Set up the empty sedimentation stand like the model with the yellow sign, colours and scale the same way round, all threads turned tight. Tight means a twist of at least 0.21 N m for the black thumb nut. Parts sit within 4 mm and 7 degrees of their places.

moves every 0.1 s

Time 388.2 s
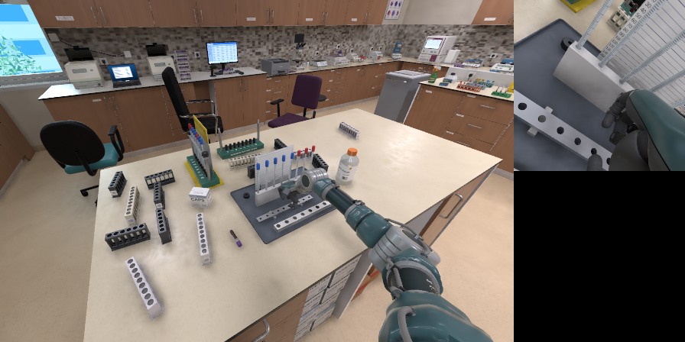C536 R531657407500600500449500586022t516521606i517573607m506544574r490540566l479539560e576601311 E471535

R499519494
R499515497
R499509498
hold
hold
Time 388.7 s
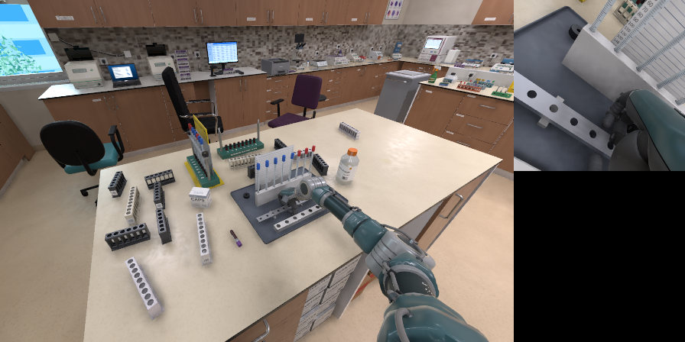C536 R530664406500600500450500586022t516522606i517573607m506544574r490540566l479539560e574603310 E471535

hold
Rt501505500i501495500
hold
hold
Ri500495500
Rt500501500i500495500
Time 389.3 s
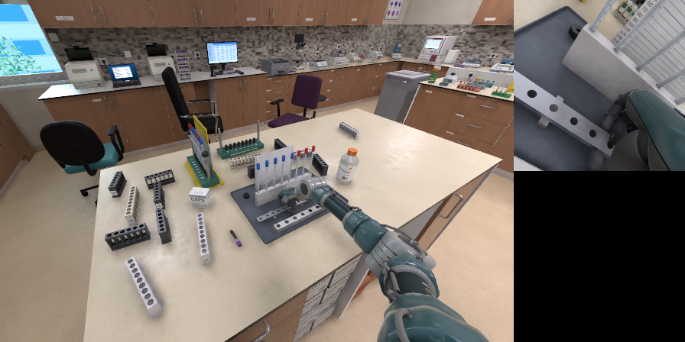C536 R530664406500600500450500586014t517526606i517567608m506544574r490540566l479539560e574603310 E471535

Rt500501500i500495500
Rt500501500i500495500
Rt500499500i500499500
Rt500503499i500497499m500500499r500500499l500500499
Rt500507498i501494497m500500497r500500497l501500497
Rt501510497i502492496
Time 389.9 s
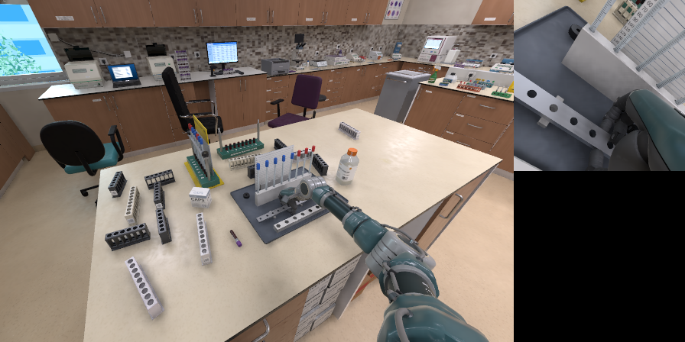C536 R530664406500600500450500586010t517528606i518563608m506544572r490540564l479539558e574603310 E471535

Rt501508497m500500497r500500497
Rt501510497i502490496m500500497r500500497l501500497
Rm500500497
Rm500500497r500500497
Rt501509496m500500497r500500497l500500498
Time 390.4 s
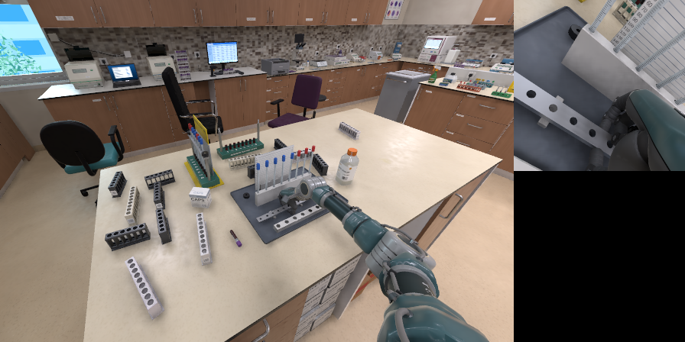C536 R530664406500600500450500586009t517529607i518563608m506544568r490540560l479539555e574603310 E471535

hold
R499491495i501490495m500500497r500501497l500500498
R499477491
R498462486
R497453480m500501498r499501499l500501499
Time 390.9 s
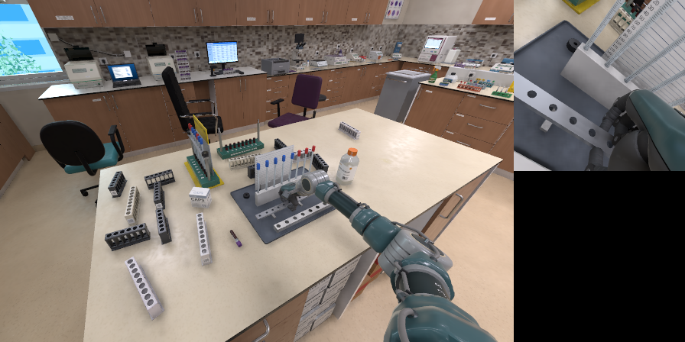C536 R530653402500600500450500586009t518530607i518563608m506544564r491541557l479539553e579600308 E471535

R496451475e526477493
R496451474
R496451474r500501499l500501499
R496451473
R495451472500499500500
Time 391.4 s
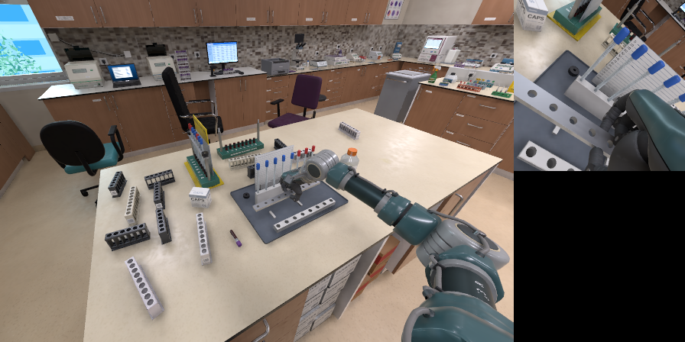C536 R528631391500600500450500587009t518530606i518563608m506545563r490542556l478541551e592587304 E471535

R495452472
R496452473
R496451473
R496456475
R496464479
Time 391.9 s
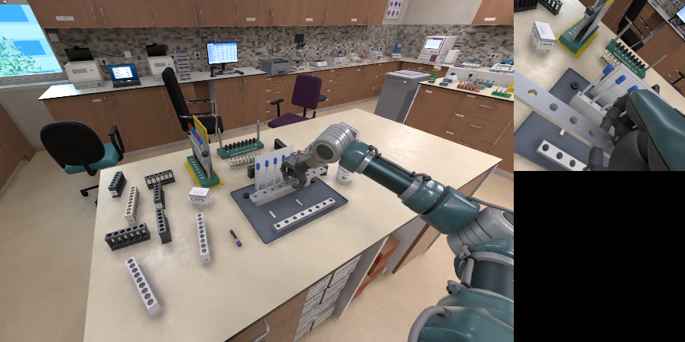C536 R526605376500600501449499586009t518530606i518563608m506545563r490542556l478541551e599575301 E471535

R497476486
R499489494
R500497498
hold
hold
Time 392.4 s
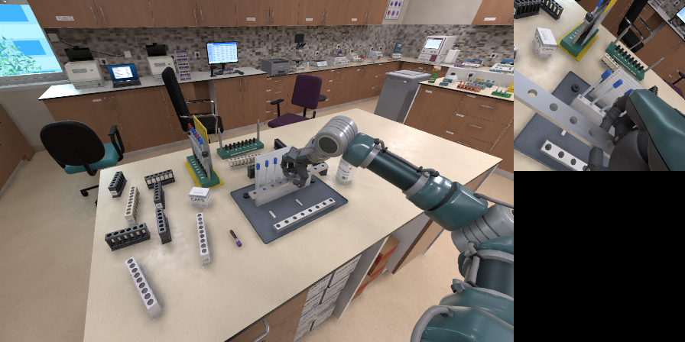C536 R526601374500600500449500586009t518530606i518563608m506545563r490542556l478541551e600573301 E471535

B500501499
B500507498
B500515495
B500524492
B499533489
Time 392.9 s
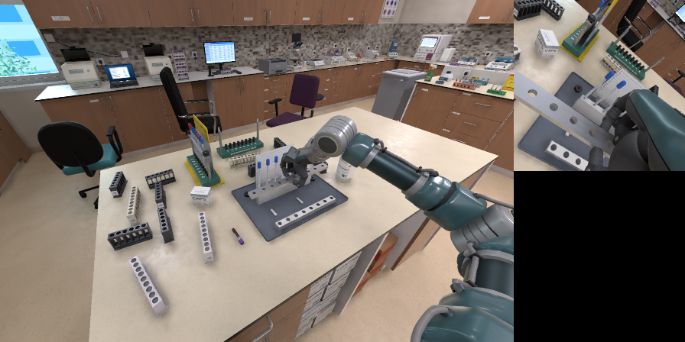C536 R525601373500600500449500586009t518530606i518563608m506545563r490542556l478541551e600573302 E471535

B499540487
B500547485
B500552483
B500558481
B500562479
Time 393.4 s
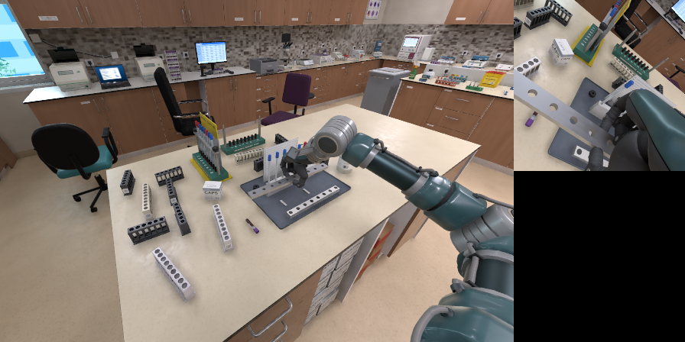C536 R526601374500600500449500586009t518530606i518563608m506545563r490542556l478541551e601573303 E471535

B500566478
B500569477
B500571476
B500572476
B500572476
